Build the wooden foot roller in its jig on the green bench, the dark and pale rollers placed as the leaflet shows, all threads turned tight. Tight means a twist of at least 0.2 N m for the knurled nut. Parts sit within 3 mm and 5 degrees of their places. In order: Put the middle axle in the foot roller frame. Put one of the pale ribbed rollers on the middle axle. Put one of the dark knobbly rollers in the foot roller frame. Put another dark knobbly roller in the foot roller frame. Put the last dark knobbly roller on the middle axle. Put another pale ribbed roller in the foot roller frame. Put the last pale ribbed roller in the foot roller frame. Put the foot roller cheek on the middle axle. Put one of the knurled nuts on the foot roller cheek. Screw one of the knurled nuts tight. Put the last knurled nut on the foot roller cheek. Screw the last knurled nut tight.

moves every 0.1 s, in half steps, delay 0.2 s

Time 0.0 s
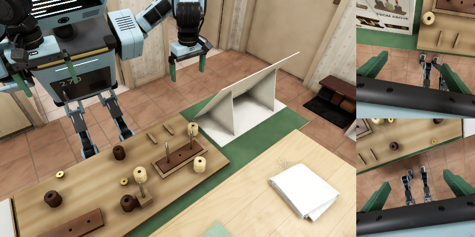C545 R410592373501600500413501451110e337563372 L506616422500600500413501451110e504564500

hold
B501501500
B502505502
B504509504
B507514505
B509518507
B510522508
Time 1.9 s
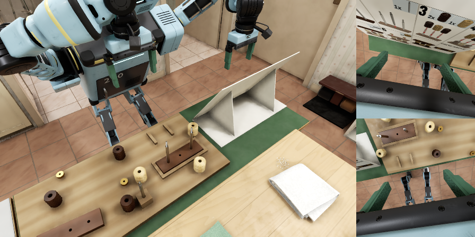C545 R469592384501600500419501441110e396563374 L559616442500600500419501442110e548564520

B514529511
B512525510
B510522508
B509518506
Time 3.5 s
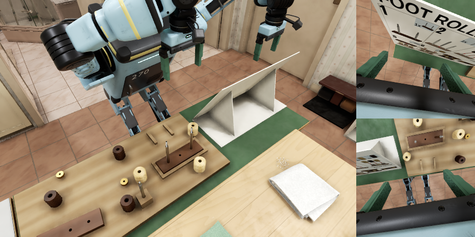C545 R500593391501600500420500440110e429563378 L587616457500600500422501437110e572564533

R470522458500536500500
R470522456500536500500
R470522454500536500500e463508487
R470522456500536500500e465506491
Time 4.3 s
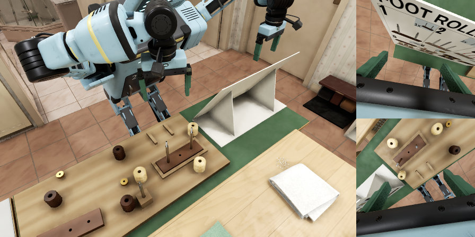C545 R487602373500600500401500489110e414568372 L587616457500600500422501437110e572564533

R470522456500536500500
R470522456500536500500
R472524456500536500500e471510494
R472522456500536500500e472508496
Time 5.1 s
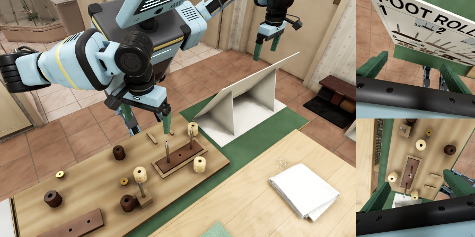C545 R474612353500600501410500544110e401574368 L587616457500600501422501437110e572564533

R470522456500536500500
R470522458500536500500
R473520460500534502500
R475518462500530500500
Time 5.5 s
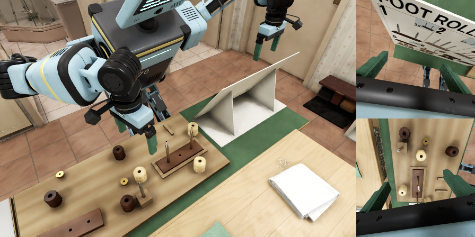C545 R467617343500600501426500567110e396577367 L587616457500600500422501437110e572564533

R482516471500524500500e490502501
R486512481500516500500
R493504491498508500500
hold
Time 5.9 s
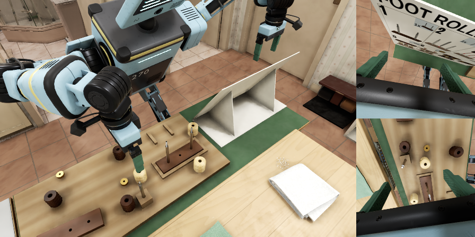C545 R462621336500600501441499581110e393579366 L587616457500600501422501437110e572564533

R500498500500500500500
hold
R502502500500500500460
R509518491500500500460
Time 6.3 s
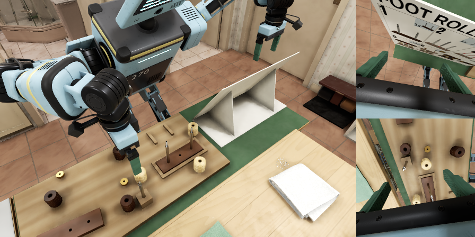C545 R462621335500600500443500582110e392579367 L587616457500600501422501437110e572564533

R516538481500498500460
R524560470500498500460
R527570466500500500460
R520560474500500500472
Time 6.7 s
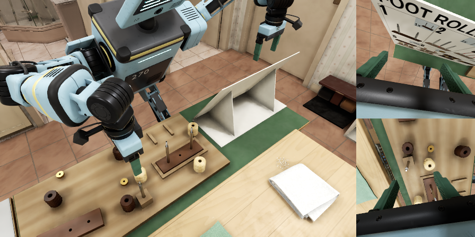C545 R464627333500600500443500582066e394581366 L587616457500600501422501437110e572564533

R509542487
R504520496
R500506500
hold
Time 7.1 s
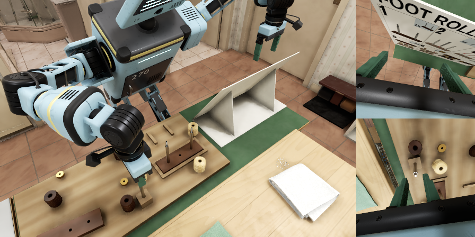C545 R468639328500600501443499582031e399586363 L587616457500600501422501437110e572564533

hold
R500510500
R500522500498500500500
R500538500
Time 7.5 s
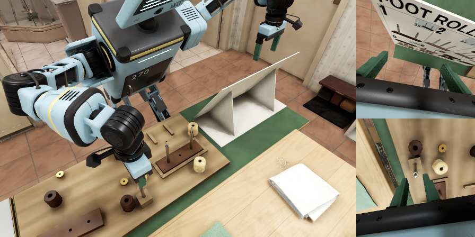C545 R468639328500600500442500582031e399587363 L587616457500600501422501437110e572564533

R500548500e498512496
R500554498e500514496
R500550498e500516496
R498540500
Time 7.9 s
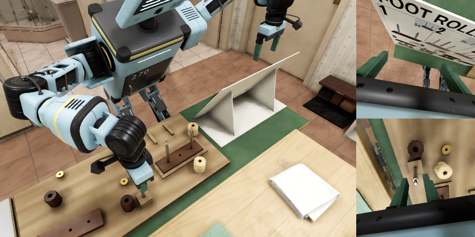C545 R468648328500600500442500582031e398589362 L587616457500600501422501437110e572564533

R500524500
R500514502
R502508502
hold
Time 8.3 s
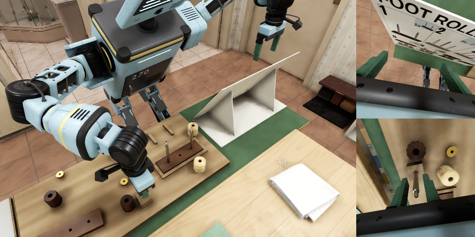C545 R467656328500600500442500582031e398592361 L587616457500600500422501437110e572564533

hold
R500500498500500500469
hold
R500500500
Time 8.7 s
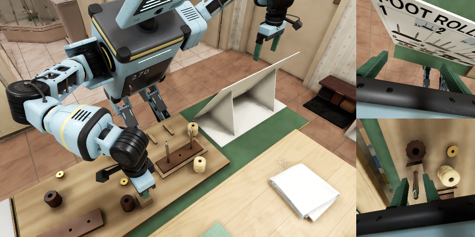C545 R468656328500600500442500582031e398592361 L587616457500600501422501437110e572564533

hold
hold
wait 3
R500476500
R500452500
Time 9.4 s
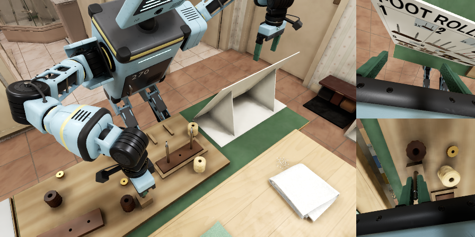C545 R468656328500600500442500582009e398592361 L587616457500600501422501437110e572564533

R500442502
R500444502
R500456500
R500472500
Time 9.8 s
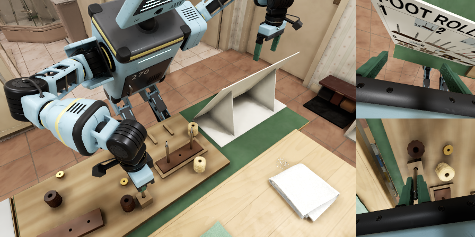C545 R468648328500600500442500582009e398590362 L587616457500600501422501437110e572564533

R500486500
hold
hold
hold
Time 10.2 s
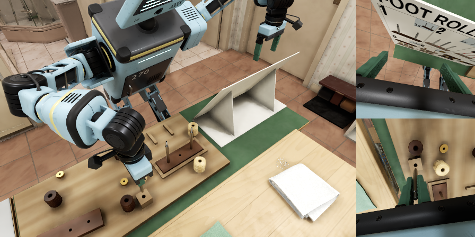C545 R468641328500600500442500582009e398587363 L587616457500600501422501437110e572564533

R513504517
R531506538e518490500
R549508556e528486502
R562508567e536486503
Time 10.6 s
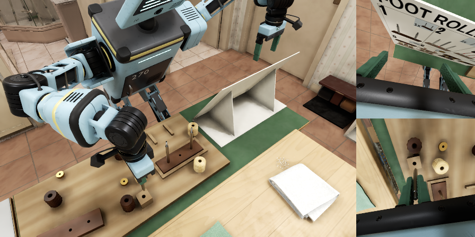C545 R470642331500600500442500582009e399587363 L587616457500600501422501437110e572564533

R564510573
R564508573500500500500
R564510573
R562512573500500500500
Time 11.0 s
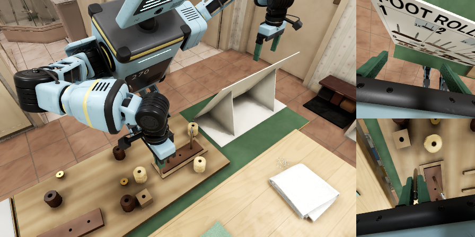C545 R483644345500600500442500582009e407584363 L587616457500600501422501437110e572564533

R550512574
R532514572e531486509
R509514557500500500500e515488507
R493510539
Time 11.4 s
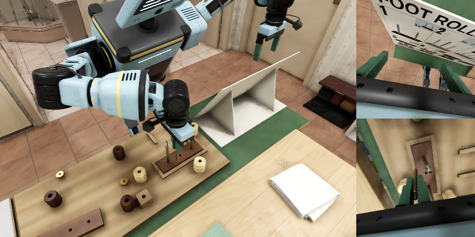C545 R495646362499600499442500582009e418583364 L587616457500600501422501437110e572564533

R492506521
hold
hold
hold
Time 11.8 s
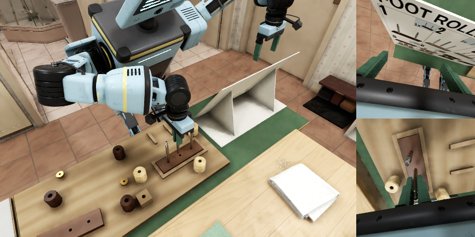C545 R495648369499600499442500582009e419582365 L587616457500600501422501437110e572564533

R506512501
R512526505
R510526503
R504518502
R500514500
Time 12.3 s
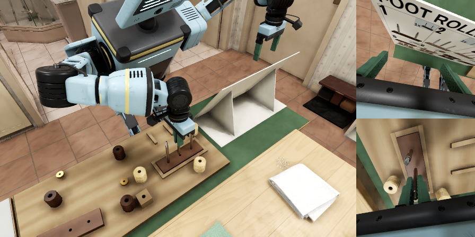C545 R496651370499600500442500582009e420583365 L587616457500600501422501437110e572564533

R500514498
R500510500
R500508500
hold
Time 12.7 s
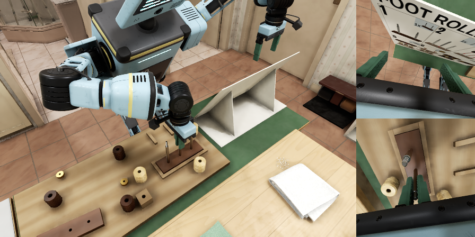C545 R497655370499600500442500582009e421585364 L587616457500600501422501437110e572564533

hold
R500500500500500500521
hold
hold
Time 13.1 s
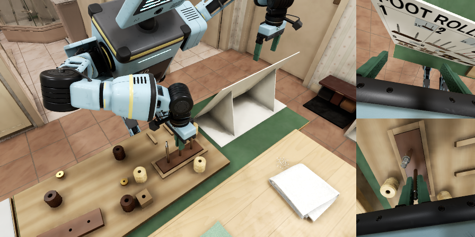C545 R497656370499600500442500582009e421585364 L587616457500600501422501437110e572564533

hold
R500498500
R500478500
R500454500
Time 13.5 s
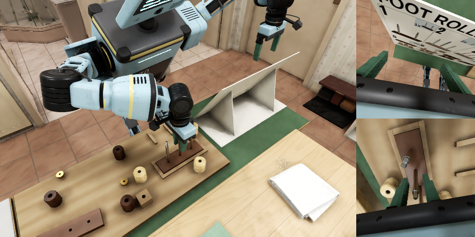C545 R497656370499600500442500582030e421585364 L587616457500600501422501437110e572564533

R500428500
R502412502e495458516
R506406499
R513408493
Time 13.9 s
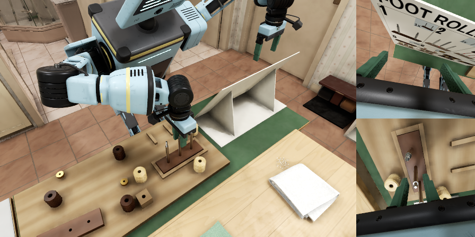C545 R497646370499600500442500582030e420582365 L587616457500600501422501437110e572564533

R530426479
R549454466502500500528
R557500459
R555546459
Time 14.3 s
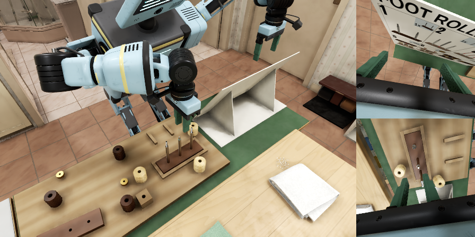C545 R500627367500600499442500582030e423574369 L587616457500600501422501437110e572564533

R543576466
R528588478e526538494
R515588489500500498500e511534491
R507582493
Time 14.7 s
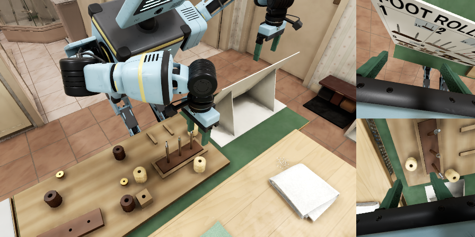C545 R511634359499600501443499582058e435580370 L587616457500600501422501437110e572564533

R504564496
R502544498
R500522500
hold
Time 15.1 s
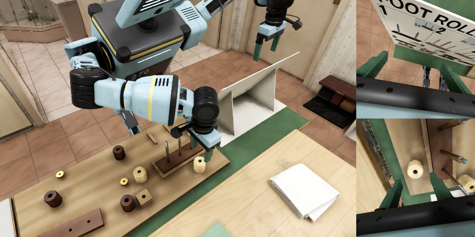C545 R514651357500600501442499582058e438588368 L587616457500600501422501437110e572564533

hold
R498520500
R498540500
R498542500
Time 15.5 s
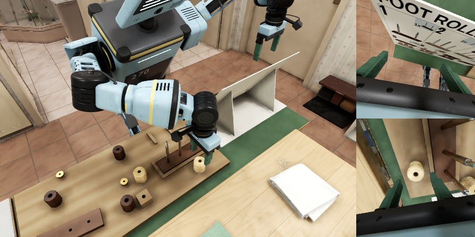C545 R514654357500600501442499582058e438589368 L587616457500600501422501437110e572564533

R500532500
R500520500
R500510500
hold
